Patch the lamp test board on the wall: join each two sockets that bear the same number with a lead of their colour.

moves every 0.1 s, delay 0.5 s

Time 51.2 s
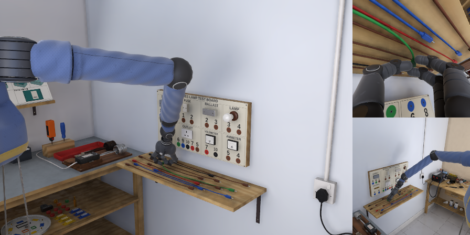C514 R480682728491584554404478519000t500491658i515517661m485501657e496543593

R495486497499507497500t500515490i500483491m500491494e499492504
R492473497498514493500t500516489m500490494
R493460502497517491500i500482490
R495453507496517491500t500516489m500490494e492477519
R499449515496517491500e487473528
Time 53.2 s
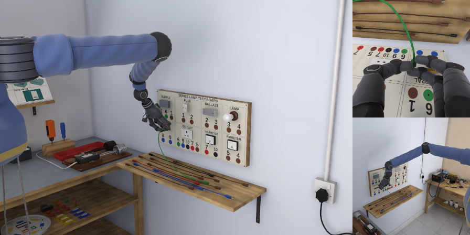C514 R482640743546583532433509574000t500492657i515517662m485500657e477521623

R494478515e485492514
R502492509e491499508
R505497505
R504499503
R502498503
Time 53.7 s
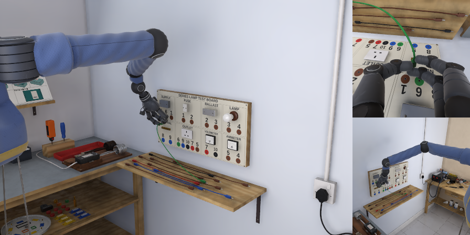C514 R477630750546583531432510573000t500492657i515517662m485500657e472517628

R502498503
R501497503
R501497502
hold
hold
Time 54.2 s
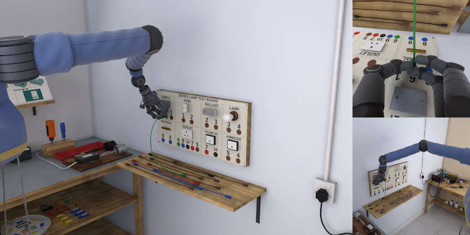C514 R478625756546583531432511572000t500492657i515517662m485500657e468514631

R500499500
Rt500517488i500480488m500489493
R502498502t500518487i500479487m500488492
R504498504
R505498505
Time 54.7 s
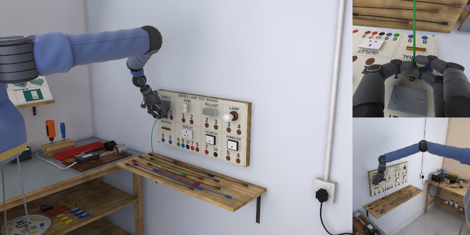C514 R479624757546583531432511572000t500492657i515517662m485500657e467515632

R507497506
R507497505
R506498503
hold
hold
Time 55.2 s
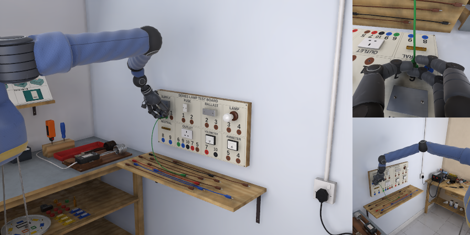C514 R480625758546583531432511572000t500492657i515518662m485500657e467515632

R501498501t500517488i500479488
R498497499t500511492i500484491m500495496
R497496499t500498498i500494495m500509500
R496494498t500488501i500501498m500515502
R494489496t500487502i500502498m500516503
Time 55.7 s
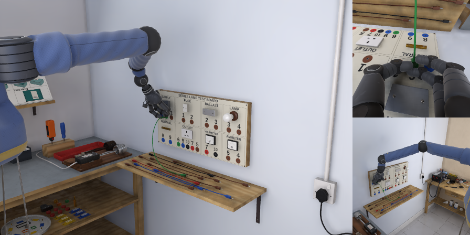C514 R481624759546583531431511572000t500492657i515518662m485500657e466516633

R492484493t500489503i500503500m500512503
R489480492t500496501i500502500
R487479490500501500500e500490498
R487487480501507501500e502494497
R489498469503513501500e507502493
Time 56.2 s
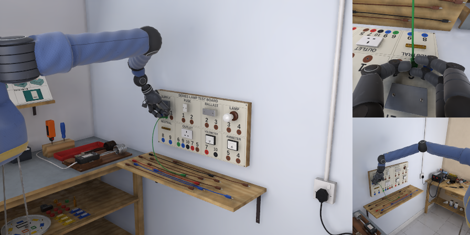C514 R480624759546583531432511572001t500489656i515517660m485507657e466515633

R495511459504516501500e512508489
R501521454504516501500
R507527454504516501500
R511529457504516501500e510508490
R514531459504516502500e508504492
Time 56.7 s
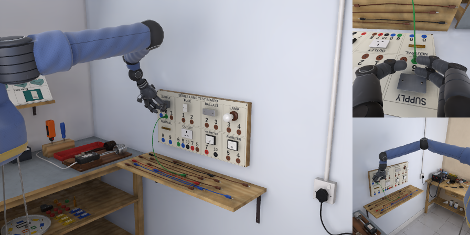C514 R475615751548583529437509577018t500479659i515520660m485519660e469509630

R515531462504516502500
R518533463504516501500
R521534465504516501500
R524534468504516501500
R525534471504516501500e508525490
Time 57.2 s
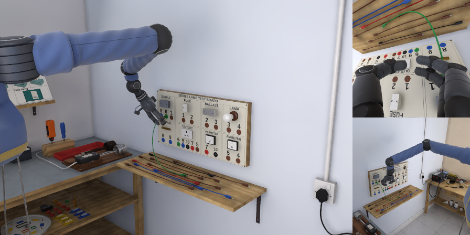C514 R478627730553582523460501592018t500479659i515520660m485519660e477513622

R525536474504516501500e506525492
R525536477504516501500e506525492
R523533482505516501500e502526495
R519529488505515501500e499524499
R512521494505515501500
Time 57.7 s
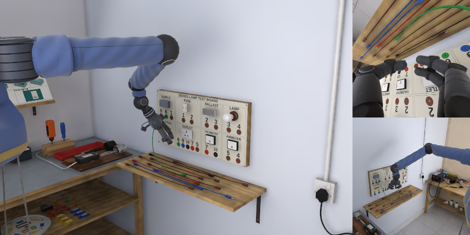C514 R491649709556582512493491599018t500479659i515520660m485519660e484523614

R506515497504515501500
R501507498502509501500
hold
hold
hold
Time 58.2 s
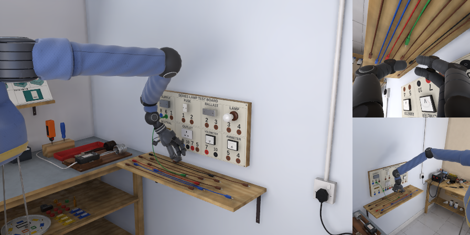C514 R504668699556583502523482596018t500479659i515520660m485519660e486535611

R498511501501507500500t500502500
R497525502500513500500i500498500m500499500
R496531502500515499500
R496528502500514499500
R497521500500509499500m500499500
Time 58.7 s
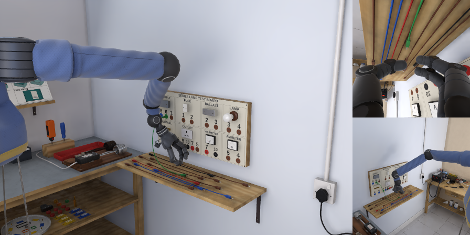C514 R505671699554584498534480592018t500479659i515520660m485519660e485540612

R498514499
R499508498e492508506
R499504499
R498501500
hold
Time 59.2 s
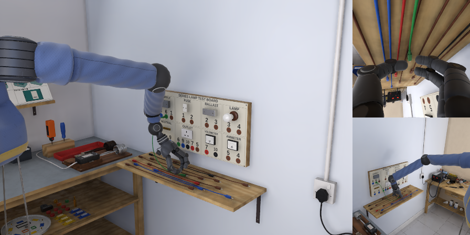C514 R505685700553584486554480582015t500481659i515518660m485518660e475552621

hold
hold
R499500499
R500501498
hold
